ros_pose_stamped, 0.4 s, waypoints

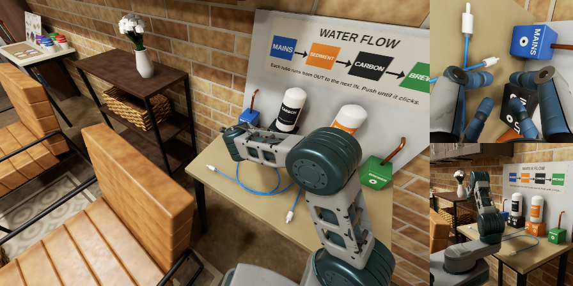R 601 329 86, 72 3 -69, 52 -68 52, 42, tips 0 -30 158, 30 0 157, 0 30 157, -31 0 158. Base. Camera 11 201 653, 62 32 -72, 46 -89 0
pose: {position: {x: 0.6008, y: 0.3295, z: 0.0858}, orientation: {x: 0.840, y: 0.373, z: 0.366, w: 0.144}}
gripper: {position: 0.0417}
thumb: {thumb_x: 0.0000, thumb_y: -0.0305, thumb_z: 0.1575}
index: {index_x: 0.0301, index_y: 0.0000, index_z: 0.1575}
middle: {middle_x: 0.0000, middle_y: 0.0303, middle_z: 0.1575}
ring: {ring_x: -0.0306, ring_y: 0.0000, ring_z: 0.1577}
base: {forward: 0.0000, left: 0.0000, turn_left: 0.000}

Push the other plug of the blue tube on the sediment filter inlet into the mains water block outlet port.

pose: {position: {x: 0.6008, y: 0.3535, z: 0.0543}, orientation: {x: 0.838, y: 0.383, z: 0.365, w: 0.135}}
gripper: {position: 0.0419}
thumb: {thumb_x: 0.0000, thumb_y: -0.0304, thumb_z: 0.1575}
index: {index_x: 0.0302, index_y: 0.0000, index_z: 0.1574}
middle: {middle_x: 0.0000, middle_y: 0.0304, middle_z: 0.1574}
ring: {ring_x: -0.0305, ring_y: 0.0000, ring_z: 0.1577}
